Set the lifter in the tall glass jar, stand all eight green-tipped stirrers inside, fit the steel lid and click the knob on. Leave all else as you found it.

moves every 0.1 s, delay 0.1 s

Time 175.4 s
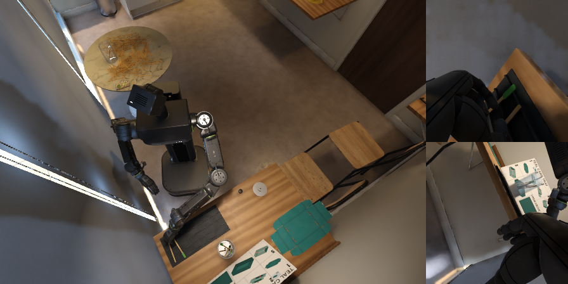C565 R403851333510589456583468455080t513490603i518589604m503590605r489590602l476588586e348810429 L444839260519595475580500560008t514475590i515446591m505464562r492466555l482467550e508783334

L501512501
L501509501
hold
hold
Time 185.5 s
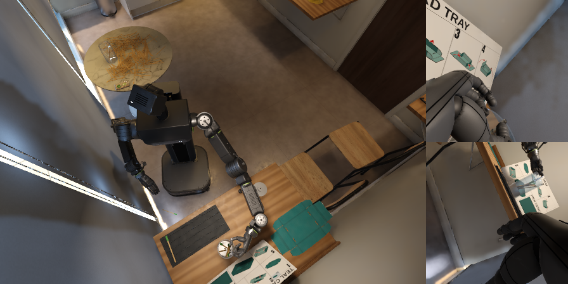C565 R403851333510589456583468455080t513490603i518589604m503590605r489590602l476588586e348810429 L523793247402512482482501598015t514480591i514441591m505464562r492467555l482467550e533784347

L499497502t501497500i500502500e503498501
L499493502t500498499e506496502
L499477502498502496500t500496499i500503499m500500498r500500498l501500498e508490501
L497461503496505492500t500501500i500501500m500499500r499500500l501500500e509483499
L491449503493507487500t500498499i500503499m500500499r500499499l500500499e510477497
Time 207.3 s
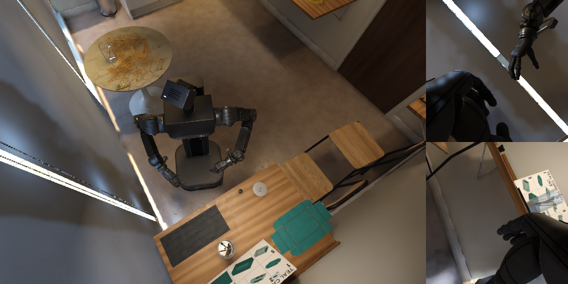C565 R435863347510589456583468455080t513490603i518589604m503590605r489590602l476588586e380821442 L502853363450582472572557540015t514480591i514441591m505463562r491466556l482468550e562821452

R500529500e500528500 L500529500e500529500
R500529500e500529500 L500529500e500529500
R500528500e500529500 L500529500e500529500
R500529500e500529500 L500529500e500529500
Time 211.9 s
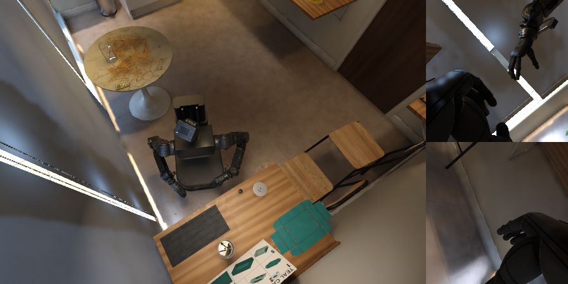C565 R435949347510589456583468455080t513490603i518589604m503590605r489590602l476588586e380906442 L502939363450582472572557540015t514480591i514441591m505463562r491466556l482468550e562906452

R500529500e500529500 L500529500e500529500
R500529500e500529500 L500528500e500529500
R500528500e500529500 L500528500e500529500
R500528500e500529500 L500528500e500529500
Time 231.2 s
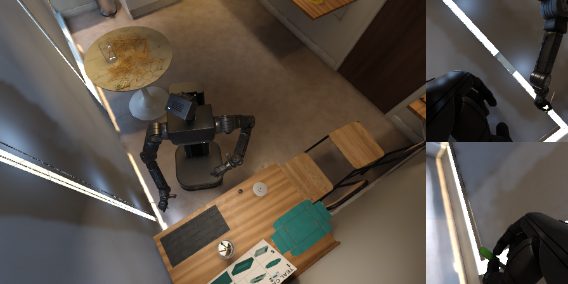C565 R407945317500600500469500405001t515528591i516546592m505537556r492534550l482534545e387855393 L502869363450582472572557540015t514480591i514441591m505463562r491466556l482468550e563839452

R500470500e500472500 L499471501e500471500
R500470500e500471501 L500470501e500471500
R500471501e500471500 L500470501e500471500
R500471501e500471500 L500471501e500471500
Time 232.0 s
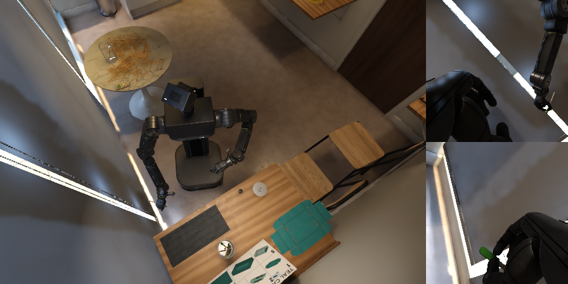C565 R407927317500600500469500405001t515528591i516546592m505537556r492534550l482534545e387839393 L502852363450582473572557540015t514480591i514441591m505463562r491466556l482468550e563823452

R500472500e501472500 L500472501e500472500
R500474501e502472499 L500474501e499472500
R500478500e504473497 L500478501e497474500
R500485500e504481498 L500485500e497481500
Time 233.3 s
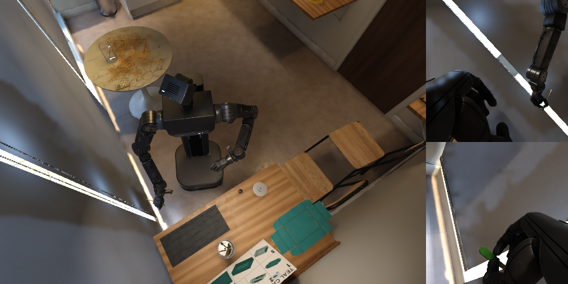C565 R408907317503600499468500405001t515528591i516546592m505537556r492534550l482534545e383823396 L502841363450582473572557540015t514480591i514441591m505463562r491466556l482468550e563810452

R522427497492500476500e463476513
R524427497491500475500e467477512
R525428497491500475500
R525428497491500475500
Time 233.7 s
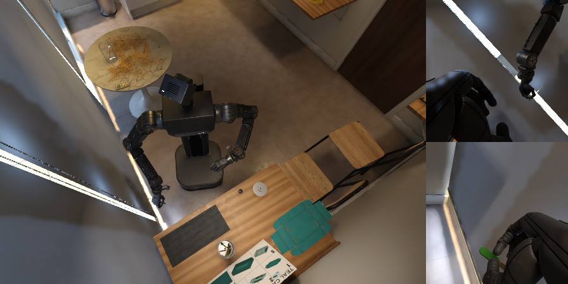C565 R415885316526596491468500405001t515528591i516546592m505537556r492534550l482534545e371816400 L502841363450582473572557540015t514480591i514441591m505463562r491466556l482468550e563810452

R526428497492500475500
R526428496492500475500
R526429496491500475500
R526429496491500474500e489489504
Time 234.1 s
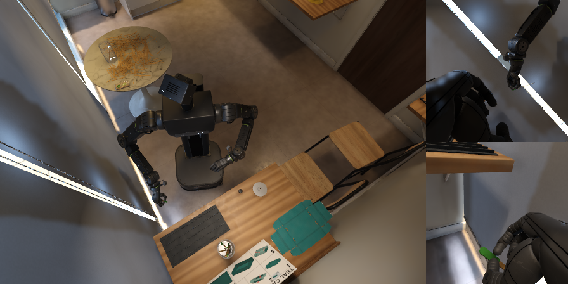C565 R423863314550585482468500405001t515528591i516546592m505537556r492534550l482534545e364811403 L502841363450582473572557540015t514480591i514441591m505463562r491466556l482468550e563810452

R526429496491500474500
R526430497491500474500
R527430497491500475500
R527430496491500475500
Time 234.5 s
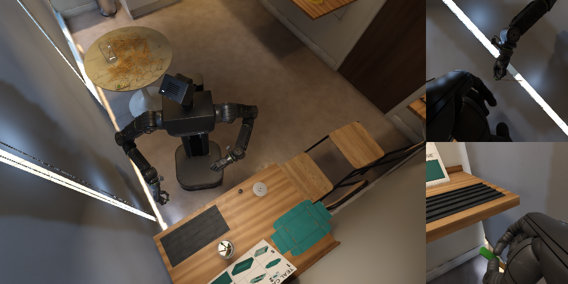C565 R432840313571566475467500406001t515528591i516546592m505537556r492534550l482534545e362808404 L502841363450582473572557540015t514480591i514441591m505463562r491466556l482468550e563810452

R527430496491500475500
R527430495491500475500e513512493
R527431495491500475500
R528432495491500475500
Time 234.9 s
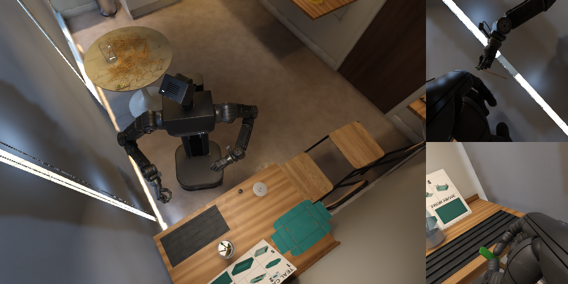C565 R441818311585543470467500406001t515528591i516546592m505537556r492534550l482534545e365811404 L502841363450582472572557540015t514480591i514441591m505463562r491466556l482468550e563810452

R529433494491500475500
R530433493491500475500
R530433492492500477500
R531432491494500483500e545520458
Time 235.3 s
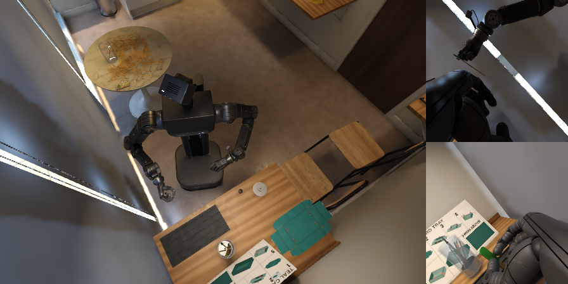C565 R452793308594512467467500406001t515528591i516546592m505537556r492534550l482534545e378821397 L502841363450582472572557540015t514480591i514441591m505463562r491466556l482468550e563810452

R532432489
R534432487
R535433485
R536435483
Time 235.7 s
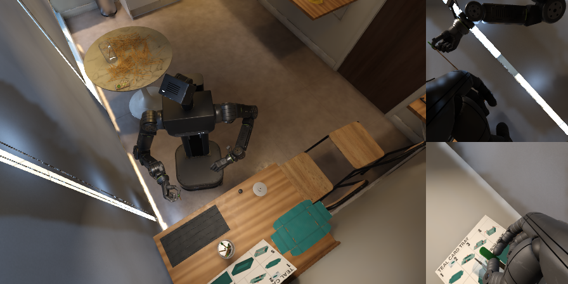C565 R461774305594500467467500406001t515528591i516546592m505537556r492534550l482534545e388824383 L502841363450582472572557540015t514480591i514441591m505463562r491466556l482468550e563810452

R538437480e550474425
R541441476e547465429
R543445471e537456433
R545453465e527450440
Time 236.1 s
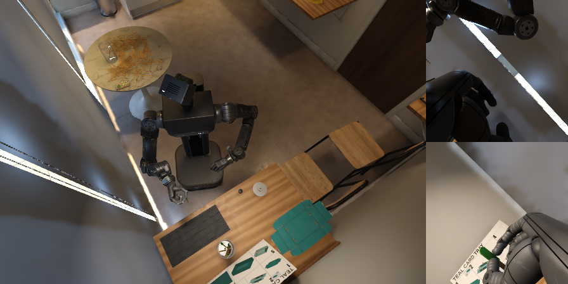C565 R473754298594500467467500406001t515528591i516546592m505537556r492534550l482534545e404817359 L502841363450582473572557540015t514480591i514441591m505463562r491466556l482468550e563810452

R546463458e521449449
R545478450e514453460
R544493445e511458469
R540509442e509466477
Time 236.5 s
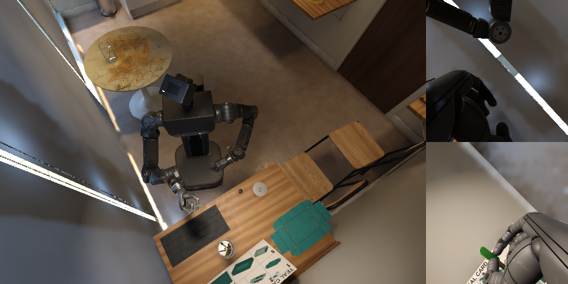C565 R488741286594500467467500406001t515528591i516546592m505537556r492534550l482534545e412802342 L502841363450582472572557540015t514480591i514441591m505463562r491466556l482468550e563810452

R537521441e509471482
R534529440e516477487
R533533440e526481490
R532535442e534483493
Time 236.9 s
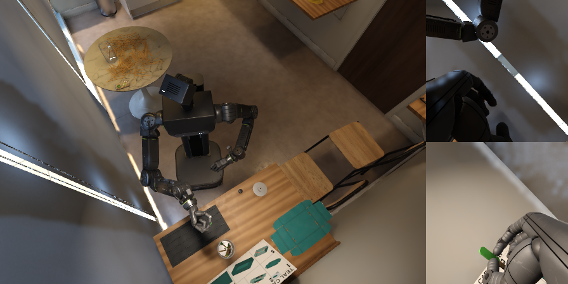C565 R501745267594500467467500406001t515528591i516546592m505537556r492534550l482534545e416791335 L502841363450582472572557540015t514480591i514441591m505463562r491466556l482468550e563809452

R531536445
R527535452
R521532461
R513524475
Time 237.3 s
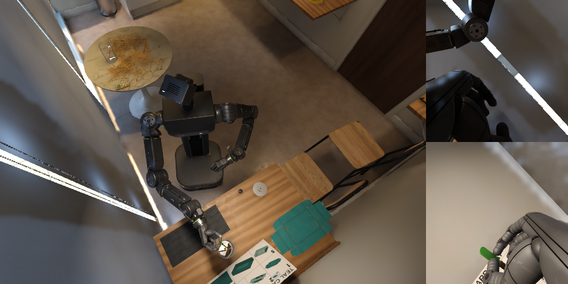C565 R513756248594500467467500406001t515528591i516546592m505537556r492534550l482534545e431784333 L502841363450582472572557540015t514480591i514441591m505463562r491466556l482468550e563809452

hold
hold
hold
hold
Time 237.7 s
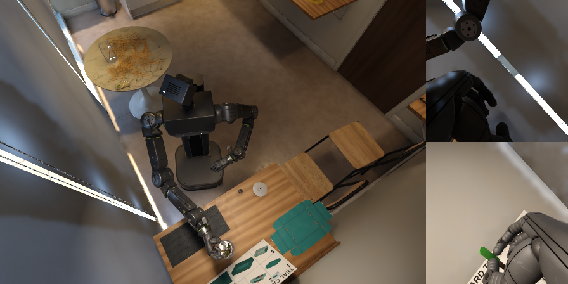C565 R516761243594500467467500406001t515528591i516546592m505537556r492534550l482534545e434783333 L502841363450582473572557540015t514480591i514441591m505463562r491466556l482468550e563809452

hold
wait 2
R498499502
R497499502
hold
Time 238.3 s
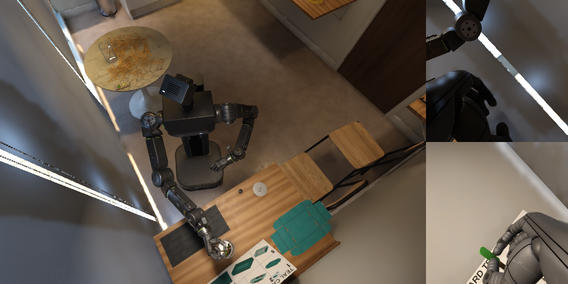C565 R515761243594500467467500406001t515528591i516546592m505537556r492534550l482534545e434783333 L502841363450582473572557540015t514480591i514441591m505463562r491466556l482468550e563809452

hold
hold
R501507501e500500500
R503516502e501503501
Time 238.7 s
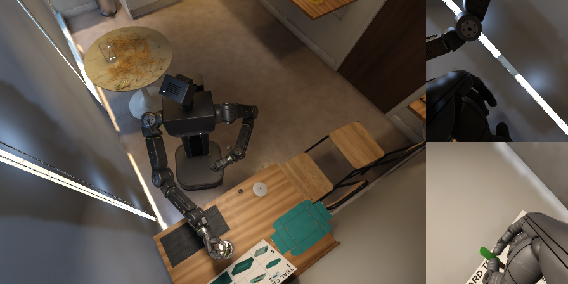C565 R515762243594500467467500406001t515528591i516546592m505537556r492534550l482534545e434783333 L502841363450582473572557540015t514480591i514441591m505463562r491466556l482468550e563809452

R502529502e501509504
R500538502e501514506
R496546504e500521510
R493551506e498525512
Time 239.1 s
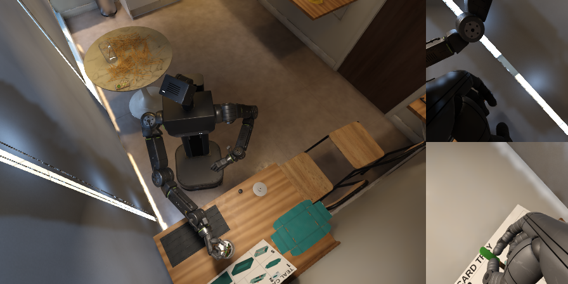C565 R516771243594500466466500406001t515528591i516546592m505537556r492534550l482534545e434785334 L502841363450582473572557540015t514480591i514441591m505463562r491466556l482468550e563809452

R491550508e497526514
R490545509e497525514
R492537507t500504499e500520512
R495529505e502514509
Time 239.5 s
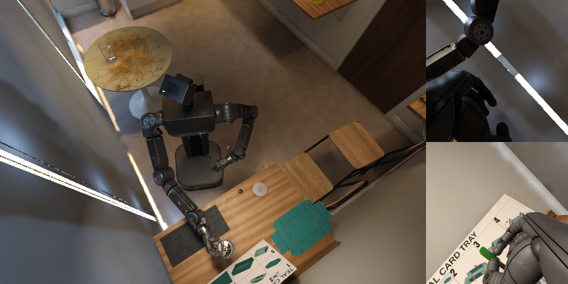C565 R514786245594500467467500406001t515528591i516546592m505537556r492534550l482534545e433793338 L502841363450582473572557540015t514480591i514441591m505463562r491466556l482468550e563809452

R497519503
hold
hold
hold
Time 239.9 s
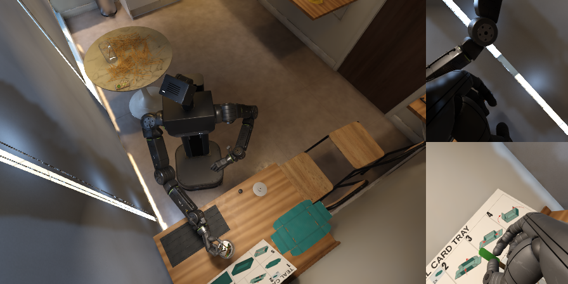C565 R513792246594500467467500406001t514527591i516545592m505537556r492534550l482534545e433797341 L502841363450582473572557540015t514480591i514441591m505463562r491466556l482468550e563809452

hold
R499499501i500497498
Rt500501500i500499500
Rt500499500i500501500
Rt500498500i500502500
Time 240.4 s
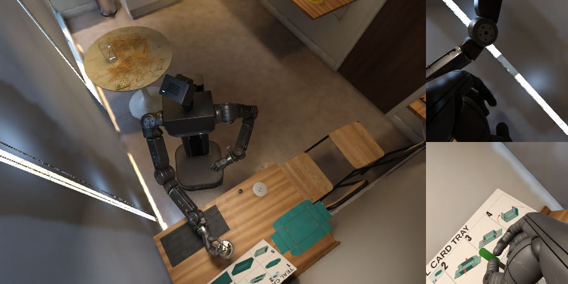C565 R513793246594500467467500406001t514527591i516545592m505537556r492534550l482534545e433797341 L502841363450582473572557540015t514480591i514441591m505463562r491466556l482468550e563809452

Rt500497500i500503500
Rt500494500i499509500m500500503r500500502l500500501
Rt499492499i498511500m500500505r500499504l500500502
Rt500495499m500500505l500500503
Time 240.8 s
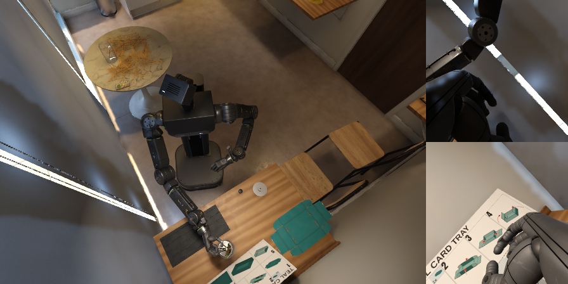C565 R513793246594500467467500406006t514524591i516549592m505537556r492534550l482534545e433797341 L502841363450582473572557540015t514480591i514441591m505463562r491466556l482468550e563809452

Rt500498499i499505500r500500503
Rm500500502r500500502
Rt500501500l500500501
Rl500500501
R499498501
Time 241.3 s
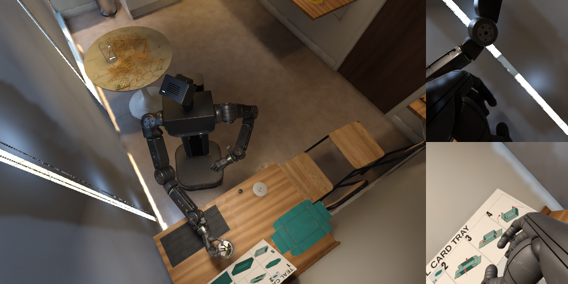C565 R513793246594500467467500406015t514520590i514559592m505537562r492534555l482534548e433797341 L502841363450582473572557540015t514480591i514441591m505463562r491466556l482468550e563809452

R499496501l501499502
R499494501
Rl500499501
hold
hold
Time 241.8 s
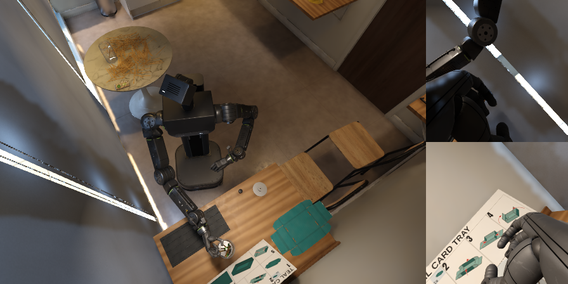C565 R513792246594500466466500406014t514520590i514559592m505537562r492534555l482533550e433797340 L502841363450582473572557540015t514480591i514441591m505463562r491466556l482468550e563809452

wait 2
Rl501500500
Lt500501501i500499502
Lt501505507i500493509m499499510
Lt500516513i501481513m499491527
Lt501526512i504477511m499467540
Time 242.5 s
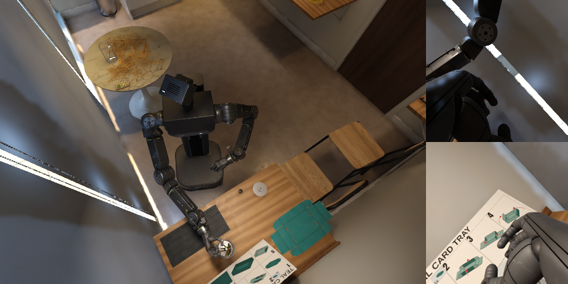C565 R513791246594500467467500406014t514520590i514559592m505537562r492534555l482533550e433797340 L502841363450582473572557540020t514483595i514437598m505464568r491466556l482468550e563809452

Lt499523506i504479504m501450531
Lt498516500i503491500m501461515
Li503495499m501475502
hold
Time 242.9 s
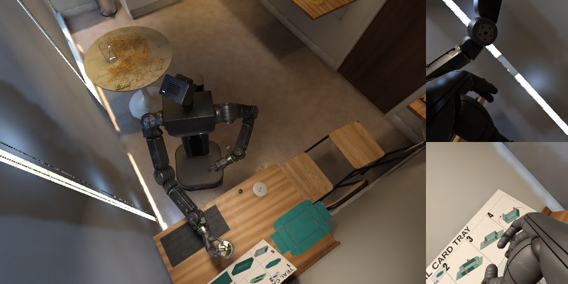C565 R513791246594500467467500406014t514520590i514559592m505537562r492534555l482533550e433797340 L502841363450582473572557540081t513510604i518413605m505415606r491466556l482468550e563809452

hold
hold
hold
R498497501 L516494494t500490501i500505501m500505500
R497492501 L533489487500500499500t500484501i500511501m500511500
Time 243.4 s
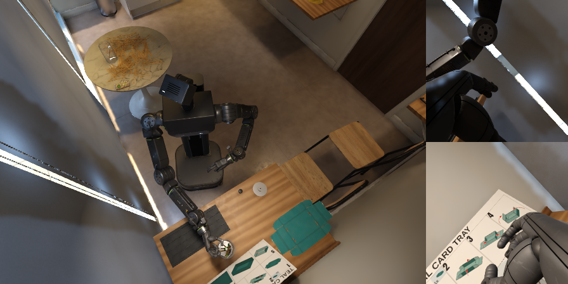C565 R513791246594500467467500406014t514520590i514559592m505537562r492534555l482533550e433797340 L502841363450582473572557540081t512510603i520411604m505411605r491466556l482468550e563809452

R493476505498499505500 L548484481500498495500t500485501i500513501m500511500
R489460509497498510500e458471477 L555482477500495491500t500488500i500511500m500511500
R484447514495497517500 L558481476500493488500t500494500i500511500m500512500
R481442518495496521500 L559480476500492486500t500497500i500500499m500505500
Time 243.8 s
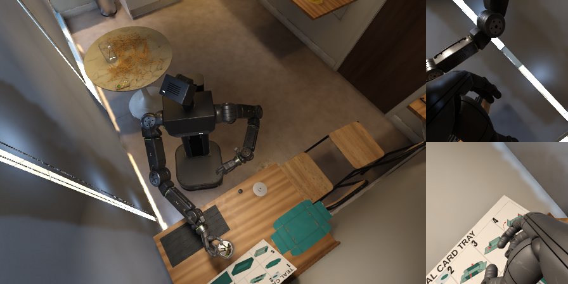C565 R511783247594505467467496406014t514520590i514559592m505537562r492534555l482533550e427794337 L517836357455585471574553542055t513493604i520426606m505424605r491466556l482468550e569806450

R480440520494495524500 L560480476500491485500t500492500i500501500r500500499l501499499
R481439521494495526500e455424481 L561481475500491485500t500498500i500502500m500502500r500501500l501500500
R481438521494495526500e462420487 L562482475499491485500i500502500m500502500
R481437521494495526500e468419493 L562482475499492484500t500496500i500504500m500505500r500500499l500500499
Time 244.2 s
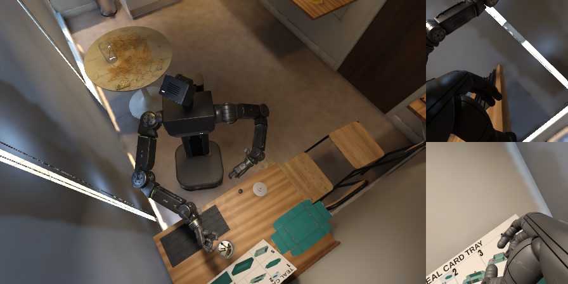C565 R506765253592526470474482405014t514520590i514559592m505537562r492534555l482533550e411775329 L537831349471590469577541549046t513488605i520430605m505429606r491466555l482467550e577800446

R480437521494495526500e474423500 L562483475500492484500t500499500i500503500r501500500l500499500
R481436522493495526500e481425505 L561484474500491484500t500496500
R481437523493495526500e485428510 L561488475500491485500t500502500r500500501l500500501
R480437524493495526500 L558493476500491485500i500501500
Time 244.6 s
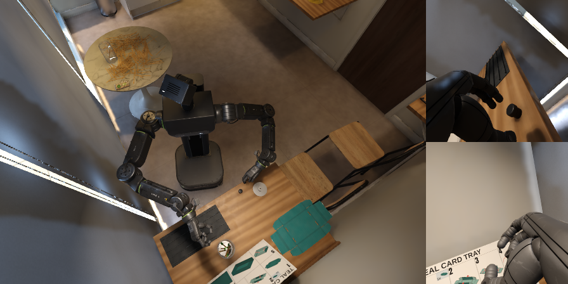C565 R500746259583549472486469406014t514520590i514559592m505537562r492534555l482533550e402751327 L557826341489594467578528556040t513485605i520433605m505433606r492466555l482467550e584793441

R479439526494496526500 L550503480500493487500
R477441529494496525500 L537511485500495490500
R475444532494495525500 L522511491499497493500
R472449535494495525500 L511507496
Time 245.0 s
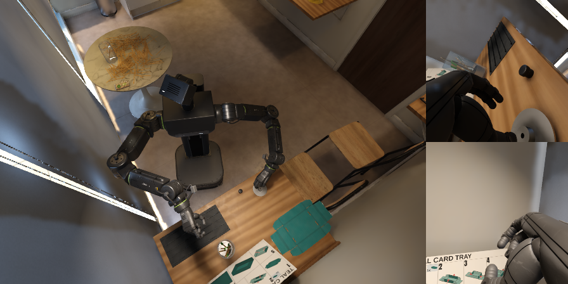C565 R492726268566570470501460408014t514520590i514559592m505537562r492534555l482533550e397727334 L574828334504594467577518561042t512488605i520433605m505433606r492466556l482467550e588789435

R469454539493495525500e486462523
R466459542493495525500
R464467545493495526500
R462474547494495526500
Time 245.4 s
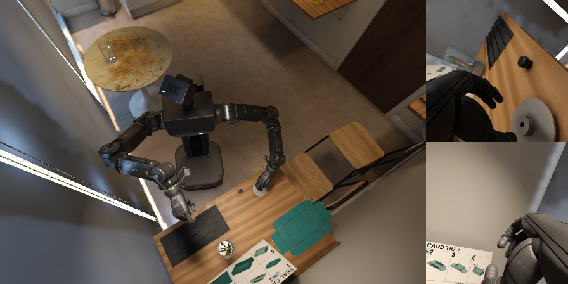C565 R483714278549581468516456412014t514520590i514559592m505537562r492534555l482533550e393719339 L575828333506594466577517562042t512488605i520433605m505433606r492466556l482467550e588789435

R461484549494496525500
R461491548494496524500e473485526
R463497544495497520500e472485529
R468501537496497516500e475487527
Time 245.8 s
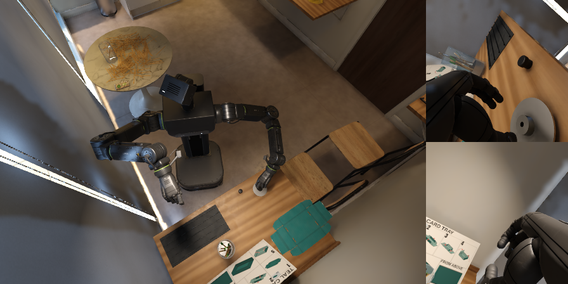C565 R471709293527589463532456416014t514520590i514559592m505537562r492534555l482533550e385712347 L575828333506594466577517562042t512488605i520433605m505433606r492466556l482467550e588789435

R478503525
hold
R495502506
R498500502
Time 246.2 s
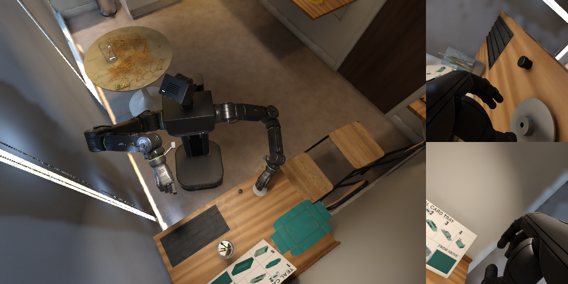C565 R464710301518590461538457418014t514520590i514559592m505537562r492534555l482533550e379709354 L575828333506594466577517562042t512488605i520433605m505433606r492466556l482467550e588789434

hold
hold
hold
hold
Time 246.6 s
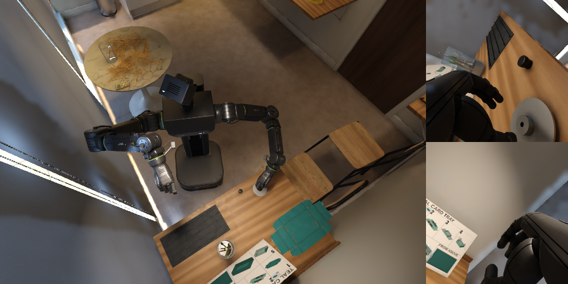C565 R464710301518590461538457418014t514520590i514559592m505537562r492534555l482533550e378709354 L575828333506594466577517562042t512488605i520433605m505433606r492466556l482467550e588789435

L498499502
hold
L498498502
hold
hold
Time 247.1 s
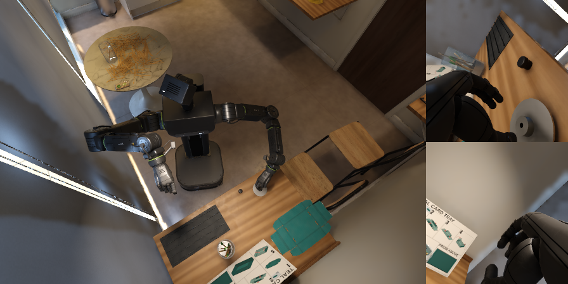C565 R464710301518590462538457418014t514520590i514559592m505537562r492534555l482533550e378709354 L575828334506594466577517562042t512488605i520433605m505433606r492466556l482467550e588789435

hold
L500502498504500501500
L500506496509500502500
L501510494514500503500
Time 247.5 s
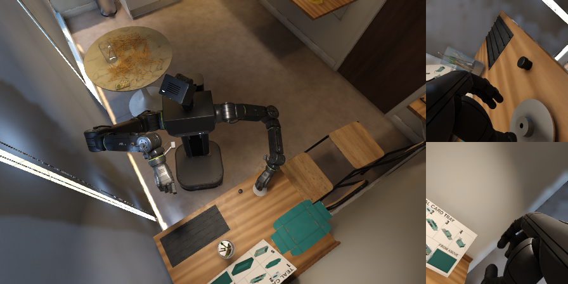C565 R464710301518590461538457418014t514520590i514559592m505537562r492534555l482533550e378709354 L575828333506594468577516562042t512488605i520433605m505433606r492466556l482467550e588789434

L502512493516500503500
L502513493517500503500
L502512495516500502500
L502511496515499502500
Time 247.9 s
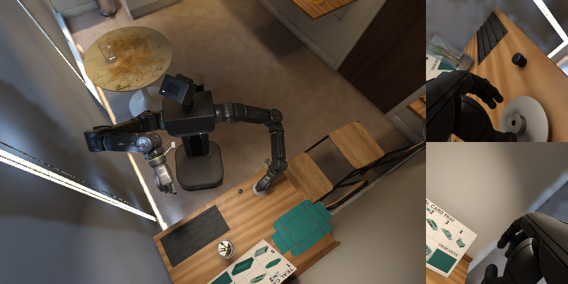C565 R464710301518590461538457418014t514520590i514559592m505537562r492534555l482533550e378709354 L575833332502599485576508564042t512488605i520433605m505433606r492466556l482467550e591785426

L501510497513500502500
L500511497510500502500
L499513498
L499512499
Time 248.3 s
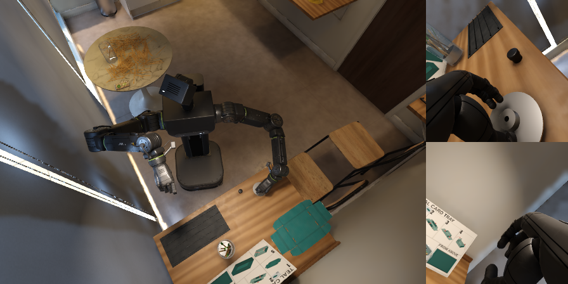C565 R464710301518590461538457418014t514520590i514559592m505537562r492534555l482533550e378709354 L576837331500600498576501565042t512488605i520433605m505433606r492466556l482467550e592787419

L499511500
hold
hold
L500501501
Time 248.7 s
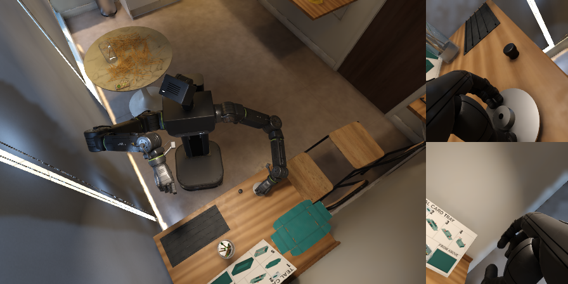C565 R464710301518590462538457418014t514520590i514559592m505537562r492534555l482533550e378709354 L576840330500600500576500565042t512488605i520433605m505433606r492466556l482467550e590789417

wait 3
Lt500495500i500505500m500505500
hold
Li500505500m500505500
Lt500495500i500505500m500505500
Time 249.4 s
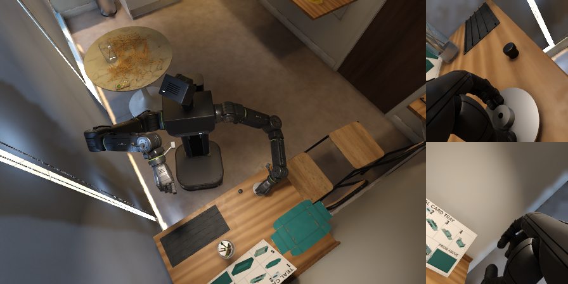C565 R464710301518590462538457418014t514520590i514559592m505537562r492534555l482533550e378709354 L576840330500600500576500565035t512485605i520437605m505437605r492466556l482467550e590789417

Li500505500m500505500
Lt500495500i500505500m500505500
Lt500495500i500506500m500505500
Lt500494500i500501500m500505500
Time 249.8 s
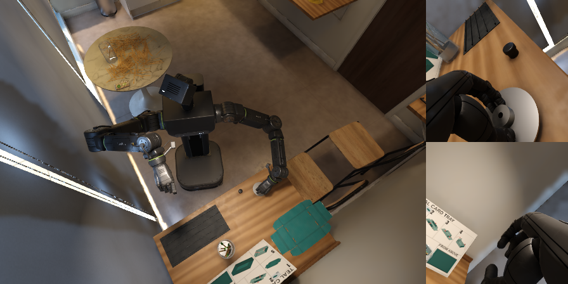C565 R464710301518590462538457418014t514520590i514559592m505537562r492534555l482533550e378709354 L576840330500600500576500565028t512483605i520442606m505442605r492466556l482467550e590789417

L499500501t500494500m500501500
Lt500494500
Lt500496499i500504499m500503499
Lt501491497i499507498m500507497r500500498l500500498
